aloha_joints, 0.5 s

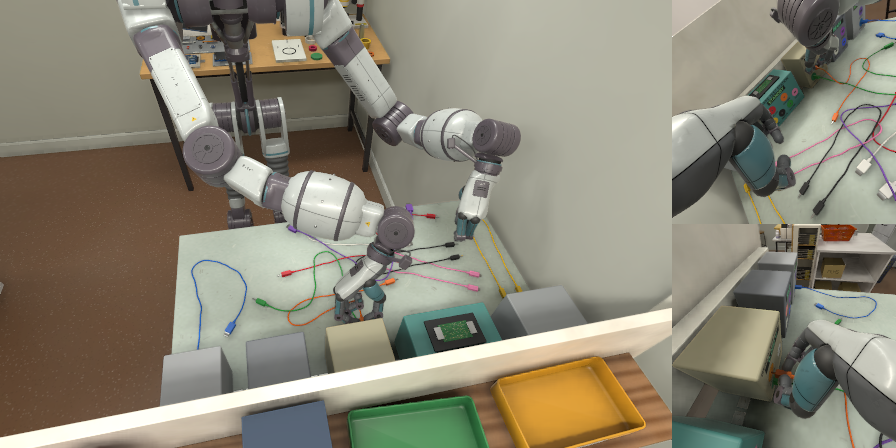R joints 78 -12 -82 51 30 -101 170, 786 212 81, 49 13 -86, -10 -98 -20, 0, tips 25 43 133, 27 69 136, 9 56 79. L joints 26 33 21 101 53 -92 -31, 611 515 159, -1 -1 -100, -90 43 1, 12, tips 24 -35 133, 26 -81 135, 9 -54 93. Torso joints 536. Base. Camera 1180 28 943, -63 17 -76, 21 98 4
[0.450, 0.582, 0.363, 1.770, 0.925, -1.609, -0.539, 0.10, 0.024, -0.035, 0.133, 0.026, -0.081, 0.135, 0.009, -0.054, 0.093, 1.357, -0.215, -1.440, 0.891, 0.520, -1.767, 2.962, 0.00, 0.025, 0.043, 0.133, 0.027, 0.069, 0.136, 0.009, 0.056, 0.079, 0.536, 0.000, 0.000, 0.000]

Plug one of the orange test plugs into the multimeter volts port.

[0.452, 0.582, 0.360, 1.764, 0.923, -1.608, -0.541, 0.10, 0.024, -0.035, 0.133, 0.026, -0.082, 0.135, 0.009, -0.054, 0.093, 1.364, -0.239, -1.435, 0.824, 0.518, -1.731, 2.935, 0.00, 0.029, 0.067, 0.120, 0.032, 0.046, 0.120, 0.009, 0.056, 0.078, 0.536, 0.000, 0.000, 0.000]
